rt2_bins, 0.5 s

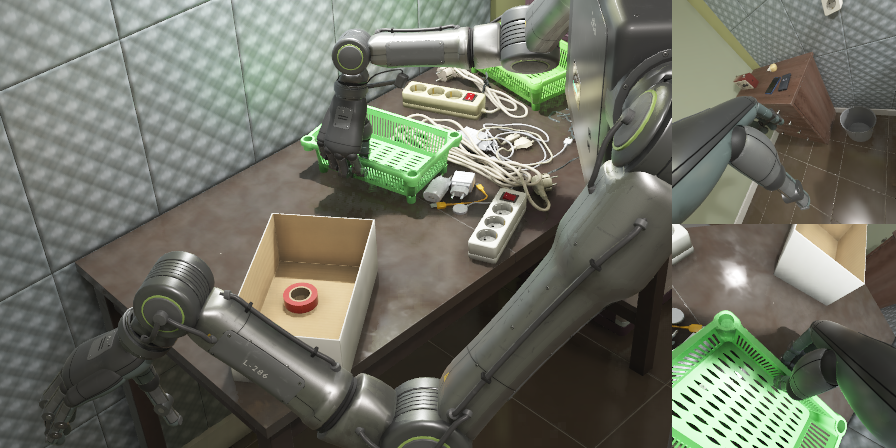R 472 -590 66, -12 -38 -92, 37 84 -40, 2, tips 19 45 148, 26 66 149, 5 63 148, -14 60 144, -32 62 130. L 729 265 285, 0 0 -100, -100 0 0, 114, tips 18 13 147, 25 -124 148, 5 -124 149, -15 -125 145, -33 -123 122. Camera 327 1128 1251, 10 -79 -61, -100 -6 -8

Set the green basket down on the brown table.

0 129 130 142 128 128 128 185 127 115 129 127 141 128 128 141 129 128 141 128 128 141 128 128 128 128 128 128 128 0 128 128 128 128 128 128 128 128 128 128 128 128 128 128 128
